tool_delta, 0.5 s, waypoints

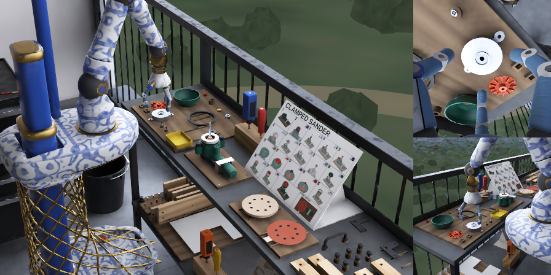R -193 1221 2384, 0 100 0, -62 0 79, 90, tips 0 -53 147, 46 27 147, -46 26 146. Base. Camera 1298, 0 50 86, 100 0 0

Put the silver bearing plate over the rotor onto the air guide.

R501499544500500500501t500499500i501500500m500500500 B500500500
